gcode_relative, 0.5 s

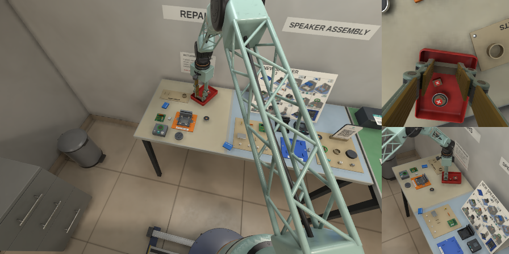R 922 364 44, 0 0 -100, 47 88 0, 49. Base. Camera 51 227 901, 57 13 -81, 23 -97 0

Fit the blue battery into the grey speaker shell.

G91 G1 X0.0 Y0.1 Z5.7 A0.0 B0.0 C-0.2 S61.9
